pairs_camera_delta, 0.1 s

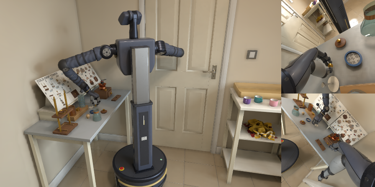R -28 -230 1953, 3 93 36, -99 6 -10, 96, tips 15 -12 123, 21 106 124, 4 106 125, -13 107 122, -28 104 102. L -421 103 1801, 2 93 36, -100 3 -1, 9, tips 15 -34 124, 24 -59 126, 6 -57 125, -10 -42 56, -22 -41 51. Base. Camera 1541, -3 -93 -36

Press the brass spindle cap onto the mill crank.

R: position x=+0 y=+0 z=+0 index index_x=+0 index_y=+0 index_z=+0 | L: position x=+1 y=-29 z=+13 rotation rx=+0.0 ry=+0.9 rz=+0.4 grip=-9 thumb thumb_x=+2 thumb_y=-15 thumb_z=-5 index index_x=-2 index_y=+9 index_z=-3 middle middle_x=+0 middle_y=+4 middle_z=-2 ring ring_x=+0 ring_y=-2 ring_z=-1 little little_x=+0 little_y=+0 little_z=+0 | base forward=+0 left=+0 turn_left=+0.0
